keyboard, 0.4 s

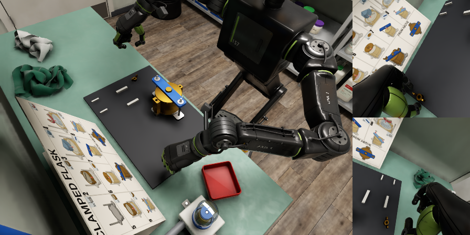R -128 542 678, -1 100 -2, -93 -1 -37, 18, tips 17 24 107, 17 69 107, 6 44 74, -10 40 66, -21 39 60. L 44 671 292, 0 100 -1, 99 0 11, 20, tips 15 -22 124, 15 -71 126, 6 -43 74, -10 -40 66, -21 -39 60. Base. Camera 1618, 6 82 57, 100 -7 0

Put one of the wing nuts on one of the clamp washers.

L> d1 f21
